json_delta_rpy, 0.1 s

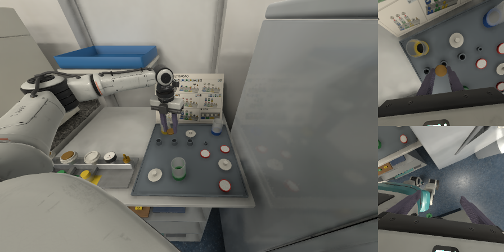R 161 -243 1179, 0 0 -100, 0 -100 0, 128. L 484 358 966, 1 0 -100, 28 -96 0, 38. Base. Head 31 40. Camera 143 44 1372, 65 40 -64, 52 -85 0

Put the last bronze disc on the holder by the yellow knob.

{"left": {"position": {"x": -19.9, "y": 13.5, "z": 1.7}, "rotation": {"roll": 0.0, "pitch": 0.0, "yaw": 2.7}, "grip": 0.00}}
